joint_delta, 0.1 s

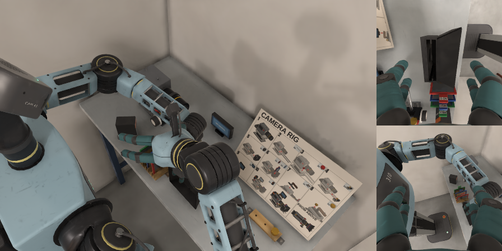R joints 47 59 -1 138 128 -81 95, 282 -107 587, 4 84 -54, 96 -18 -22, 112, tips 19 -66 131, 19 66 131, -19 66 131, -19 -66 131. L joints 83 4 -103 78 -94 75 -105, 448 -51 210, 0 0 -100, -100 0 0, 106, tips 19 61 131, 19 -61 131, -19 -61 131, -19 61 131. Torso joints 919. Base. Camera 89 -449 1113, 41 47 -78, 76 -65 0

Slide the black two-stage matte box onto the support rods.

R500500499499500500500500 L494499496496495493500501t500500500i500500500m500500500r500500500 B500500500
